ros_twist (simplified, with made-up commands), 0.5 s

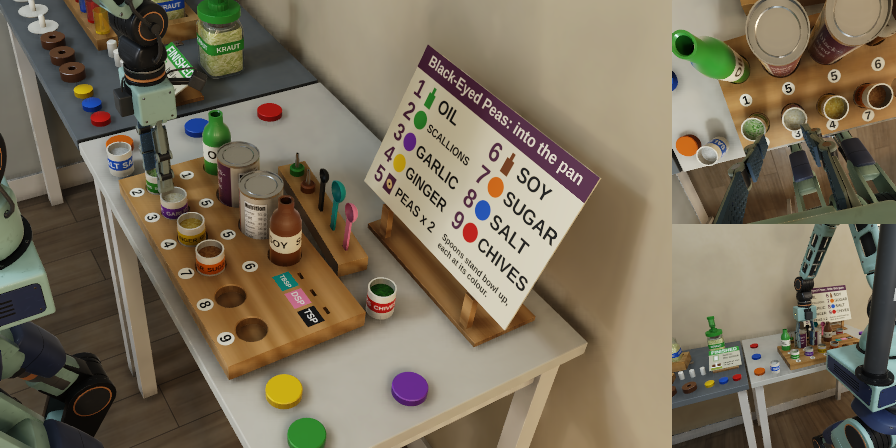R 338 135 114, 0 -1 -100, 0 -100 1, 60. Base. Camera 21 -940 951, 41 64 -65, 86 -50 5

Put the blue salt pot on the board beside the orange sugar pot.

twist: {linear: {x: -0.023, y: 0.238, z: -0.009}, angular: {x: 0.00, y: 0.00, z: 0.00}}
gripper: {position: 0.060}
cmd_vel: {linear: {x: 0.000, y: 0.000}, angular: {z: 0.000}}
